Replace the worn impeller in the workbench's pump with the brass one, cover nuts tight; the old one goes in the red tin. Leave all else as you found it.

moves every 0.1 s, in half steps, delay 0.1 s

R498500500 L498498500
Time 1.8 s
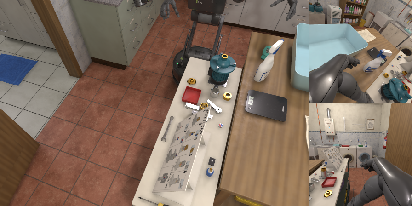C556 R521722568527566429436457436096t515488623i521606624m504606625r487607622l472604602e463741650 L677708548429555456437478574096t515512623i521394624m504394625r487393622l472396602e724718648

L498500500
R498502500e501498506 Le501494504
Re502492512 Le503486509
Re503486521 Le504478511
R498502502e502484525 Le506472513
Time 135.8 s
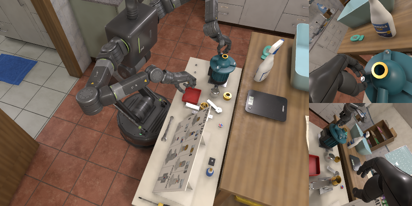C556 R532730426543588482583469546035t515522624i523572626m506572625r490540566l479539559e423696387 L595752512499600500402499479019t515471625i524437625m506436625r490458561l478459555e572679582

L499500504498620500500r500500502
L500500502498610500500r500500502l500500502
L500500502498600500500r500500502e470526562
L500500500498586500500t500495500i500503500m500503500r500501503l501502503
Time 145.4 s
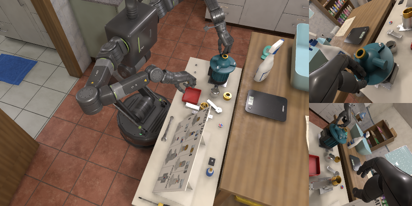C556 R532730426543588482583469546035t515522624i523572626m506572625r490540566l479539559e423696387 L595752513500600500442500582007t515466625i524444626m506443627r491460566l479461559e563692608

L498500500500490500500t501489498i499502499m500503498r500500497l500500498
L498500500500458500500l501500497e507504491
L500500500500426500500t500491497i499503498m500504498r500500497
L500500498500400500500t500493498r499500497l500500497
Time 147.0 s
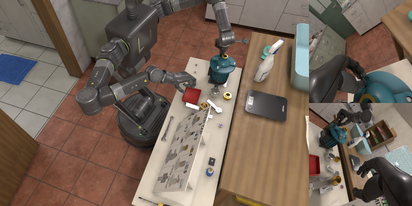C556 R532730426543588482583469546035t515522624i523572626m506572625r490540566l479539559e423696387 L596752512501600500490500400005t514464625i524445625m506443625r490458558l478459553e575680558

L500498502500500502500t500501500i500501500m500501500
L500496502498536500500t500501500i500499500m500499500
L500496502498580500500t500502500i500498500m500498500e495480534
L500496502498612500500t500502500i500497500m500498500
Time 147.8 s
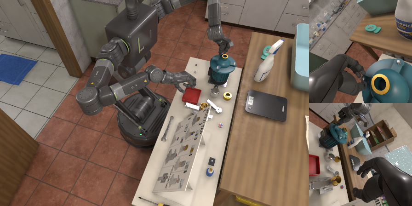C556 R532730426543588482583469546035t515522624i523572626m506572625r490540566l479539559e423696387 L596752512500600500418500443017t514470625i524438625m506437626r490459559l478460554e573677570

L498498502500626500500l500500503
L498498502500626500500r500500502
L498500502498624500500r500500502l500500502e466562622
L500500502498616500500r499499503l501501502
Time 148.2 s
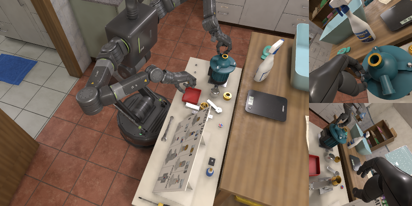C556 R532730426543588482583469546035t515522624i523572626m506572625r490540566l479539559e423696387 L595752512499600501402499522020t515471625i524436625m506436626r491461563l478460558e569683592

L501502504498606500500
L502502502498594500500t500496500i500503500m500503500
L502500500498562500500t500493500i500505500m500506500r500500501
L502498498498530500500t500493500i500506500
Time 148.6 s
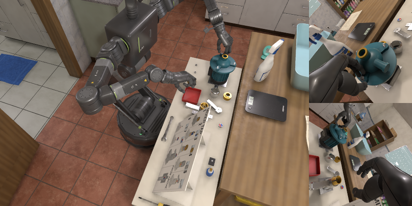C556 R532730427543588482583469546035t515522624i523572626m506572625r490540566l479539559e423696387 L595752513500600500437500578017t515469625i524438626m506437626r490460566l479461560e564691607

Lt500493500i500506500m500506500
Lt500498499i500506500m500506500
Li500506500m500506500
Lt500494498i499502499m500502498
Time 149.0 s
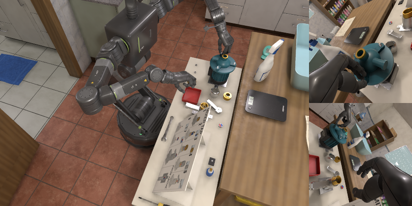C556 R532730427543588482583469546035t515522624i523572626m506572625r490540566l479539559e423696387 L595752513500600500443500582008t515466625i524445626m506443627r490460566l479461560e563692608

Lt501488497i499502498m500503497r500500499l500500499
L498500502500496500500t501487497m500503498r500500497l501500497
L498500502502468500500e505502495
L500500500502436500500t500490497i499503499m500505498r500500497l501500497e517518480
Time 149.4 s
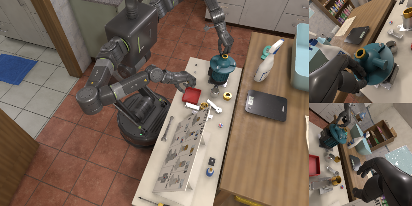C556 R532730427543588481583469546035t515522624i523572626m506572625r490540566l479539559e423696387 L595752513500600500441500581006t516465625i524445625m506443626r490460564l479461558e563692608

L500500498500408500500t500491498i499504499r500500497l500500497
L502500498500390500500
L502500498500378500500r500499498l500499498
L500500498500372500500
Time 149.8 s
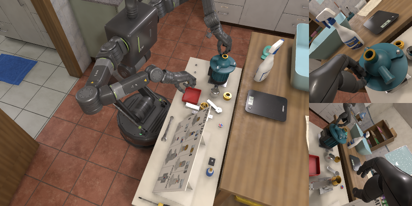C556 R532730427543588481583469546035t515522624i523572626m506572625r490540566l479539559e423696387 L595752513499600500406499534006t515465625i524445625m507442626r490460561l479461555e567694602

L502500500500372500500e538474378
L502500500500372500500i499502499r500499498l500499499
L500500502502372500500e517462379
L500500502502374500500e506454388
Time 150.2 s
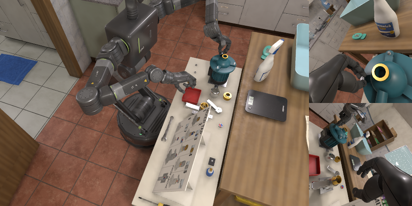C556 R532730426543588482583469546035t515522624i523572626m506572625r490540566l479539559e423696387 L596752512500600499411499454006t514465626i524446625m507442626r490459559l478460553e575690581

L500500502502374500500e495442394
L499500504502372500500e490454409
L500500502500388500500t503490497i500501500r500499500e491472430
L500500502500424500500
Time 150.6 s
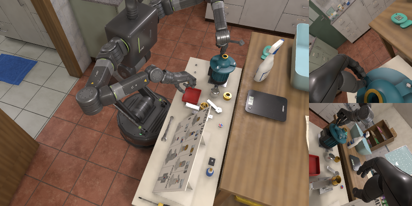C556 R532730426543588482583469546035t515522624i523572626m506572625r490540566l479539559e423696387 L596752513500600500473500404006t514465625i523446625m507442626r490459558l478459553e575681562

L500500502500462502500
hold
hold
hold
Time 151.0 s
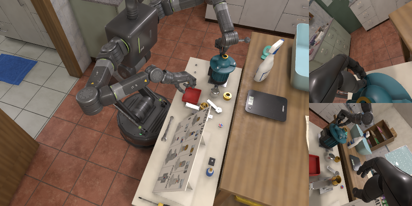C556 R532730426543588482583469546035t515522624i523572626m506572625r490540566l479539559e423696387 L596752512500600501498501400006t516464625i524445625m507442626r490458558l478459553e575680557

L500498502498506500500t500495498m499504498
L500496502498518500500t500499500i500501500m500501500
L500494502498556500500t500501500i500499500m500499500
L498494502500594500500t500501500i500498500m500498500e494478538
L498496502500618500500t500502500i500497500m500498500
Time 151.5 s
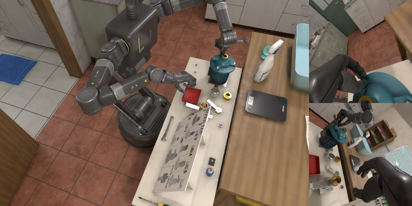C556 R532730426543588482583469546035t515522624i523572626m506572625r490540566l479539559e423696387 L596752512500600500484500401008t516466625i524444626m507441626r490458558l478459553e574680558

L498496502500626500500t500502500i500497500m500497500e490480573
L498498502500626500500t500506500i500493500m500494500r500500502l500500502
L498498502500626500500t500504499m500496499l500500503e491518610
L498498502498624500500l500500503
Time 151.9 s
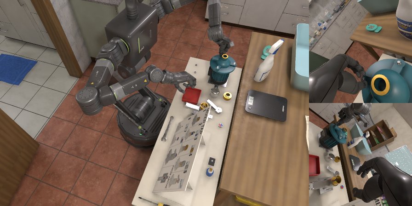C556 R532730426543588482583469546035t515522624i523572626m506572625r490540566l479539559e423696387 L596752512499600500419500442015t516469625i524440626m507437626r490458559l478459553e573676571

L498498502498624500500t499500499r500500502
L498498502498624500500l500500502e470558627
L497500504500620500500r499500502
L499502504498610500500m500501500r499500502
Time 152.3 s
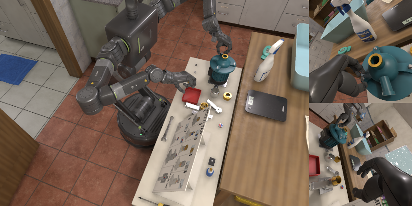C556 R532730426543588482583469546035t515522624i523572626m506572625r490540566l479539559e423696387 L595752512499600500402499519020t515471624i524436626m507435625r490458561l478459557e569684594

L502502502498602500500r500500502l500500501
L502502500498584500500t500497500i500505500m500504500r500502503l501502502
L502500500498552500500t500496500i500506500m500505500r500502503
L500498500498522500500t500496500i500506500m500505500r500501502
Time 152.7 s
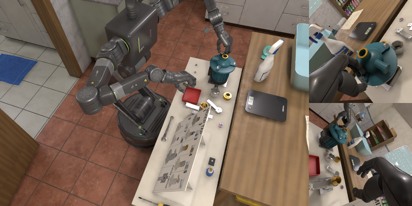C556 R532730427543588482583469546035t515522624i523572626m506572625r490540566l479539559e423696387 L595752513500600501435499576018t515470624i524437626m507437625r490459564l478460559e563691607

L500498500t500496500i500506500m500506500
Lt500496500i500506500m500506500
Lt500501500i500506500m500501500
Lt500497499i499502499m499502499
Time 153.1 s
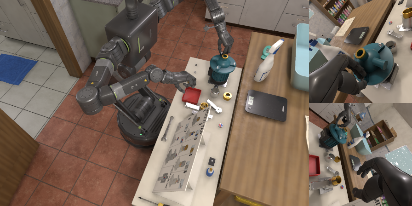C556 R532730426543588482583469546035t515522624i523572626m506572625r490540566l479539559e423696387 L595752513500600500443500582008t515467625i524444626m507443626r490460566l479461560e563692608

Lt501492498i498503498m499504498r500500497l500499498
L500500502502490500500t501494498i499501498m500503498l501500497
L500500502502458500500r500500497l501500497e507504491
L500498500500426500500t500496499i499503499r500500497l500500498e520520475
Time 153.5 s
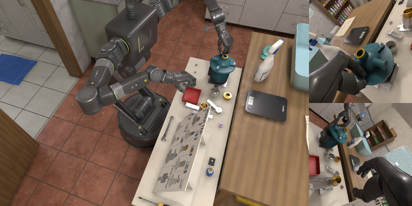C556 R532730426543588482583469546035t515522624i523572626m506572625r490540566l479539559e423696387 L595752513500600500441500581007t515466624i524445626m506443626r490460564l479461558e563692608

Re502502500 L500498498500400500500r500499498l500499498
L500498498500386500500r500499498
L500500500500376500500t501495499i499504499m499504499l500499498
L500498500500374500500t501494498r500499498e542472387
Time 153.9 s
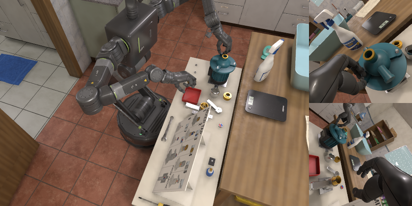C556 R532730427543588481583469546035t515522624i523572626m506572625r490540566l479539559e423696387 L595753512499600500407499537007t515466624i524445626m507443625r490459561l479460555e568694600

L502498500500372498500e536468378
L502498502502372498500m500504498r500499498l500500499e527472381
L500500502502374500500e515466383
L500500502502374500500e503454393
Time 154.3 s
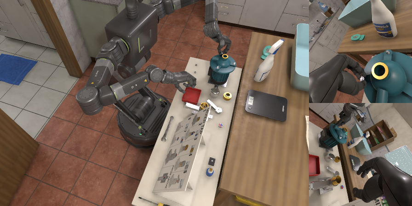C556 R532730426543588482583469546035t515522624i523572626m506572625r490540566l479539559e423696387 L596752512500600499409500458007t514466624i524445626m506443626r490458559l478460554e575689579

L500498502500374500500e494450400
L499498504500374500500e491464416
L497498504500398500500e491476440
L498498502500436500500
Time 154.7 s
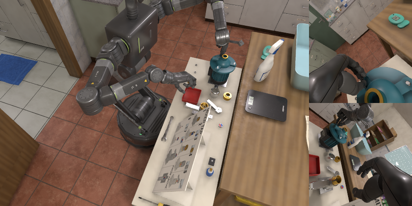C556 R532730426543588482583469546035t515522624i523572626m506572625r490540566l479539559e423696387 L596752513500600500469500405006t515466624i524446625m506443625r490458558l478460553e575681561

L498498502500476500500t500497499i500501499m500502499
L498496502500502500500t500501500i500499500m500501500
L498494502500538500500m500499500
L498494500498580500500t500502500i500498500m500498500
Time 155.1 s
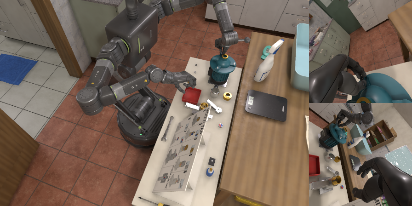C556 R532730426543588482583469546035t515522624i523572626m506572625r490540566l479539559e423696387 L596752513500600500496500400008t515466624i524445625m507442626r490458558l478460553e574680557

L498494500498612500500t500502500i500498500m500498500e494478554
L498496502500624500500t500504500i500497500m500497500
L498498502500624500500i500492500m500495499r500501503l500500502e489484581
L498500502500626500500t500501500i500493500r500502503l500500503e490506602
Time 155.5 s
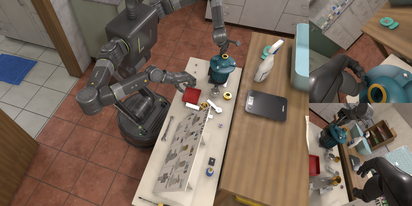C556 R532730426543588482583469546035t515522624i523572626m506572625r490540566l479539559e423696387 L596752512500600500439500421013t515469624i524443625m507439626r490458558l478460553e573677565

L498498502500626500500m500498500r500503504l500500503e487526617
L497498504500626500500r500502503l500500503
L497498504500624500500r500500502e473556629
L498500502498622500500t500501501r500499503l501501503
